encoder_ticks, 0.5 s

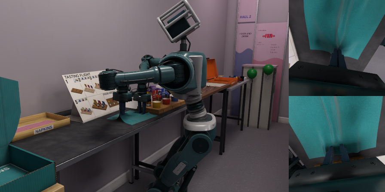R joints 96 35 -115 133 -102 71 31, 288 -111 853, 0 0 -100, 92 -38 0, 20. L joints 85 28 -94 115 -97 87 155, 366 59 887, 1 1 -100, -92 38 0, 2. Torso joints 370. Base. Camera -78 1413 1263, 22 -96 -19, -97 -23 0
3135,2448,740,3562,891,2859,2404,20,3009,2362,981,3353,940,3038,3814,2,370,0,0,2048

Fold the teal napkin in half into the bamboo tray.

3129,2448,737,3558,887,2853,2402,21,3040,2341,989,3357,962,3082,3822,0,370,0,0,2048
